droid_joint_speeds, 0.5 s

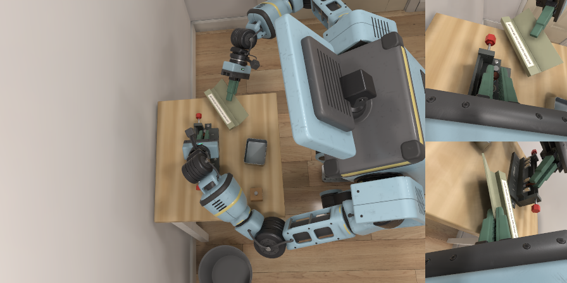R joints 68 67 -40 119 -72 44 -110, 492 -197 40, 30 82 -49, 51 30 81, 3. L joints 94 12 -45 82 -97 79 -37, 584 -52 70, -1 -76 -65, -100 1 0, 10. Torso joints 292. Base. Camera 382 450 1392, 12 -34 -93, -99 2 -14

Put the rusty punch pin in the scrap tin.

[0.00, 0.00, 0.00, 0.00, 0.00, 0.00, 0.00, 1.00, 0.13, 0.11, -0.15, 0.44, -0.08, 0.29, 0.49, 1.00, 0.000, 0.000, 0.000, 0.000]
